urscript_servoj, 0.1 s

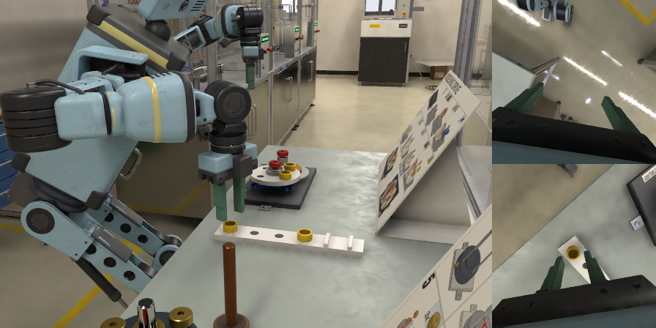R joints 113 105 -77 127 -87 90 -114, 320 -495 53, 1 0 -100, 70 72 1, 38. L joints 151 59 -94 124 -68 99 -115, 406 261 176, 0 1 -100, 0 100 1, 110. Torso joints 308. Base. Camera 310 -1318 422, 5 95 -32, 100 -5 -1
servoj([1.9654, 1.8411, -1.3499, 2.2128, -1.5098, 1.5638, -1.9918]) # right
rq_move(166) # right
servoj([2.6312, 1.0332, -1.6473, 2.1567, -1.1845, 1.7198, -1.9986]) # left
rq_move(0) # left
set_torso([0.308])
set_base([0.000, 0.000, 0.0000])

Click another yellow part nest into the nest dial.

servoj([1.9616, 1.8412, -1.3550, 2.2132, -1.5142, 1.5561, -1.9914]) # right
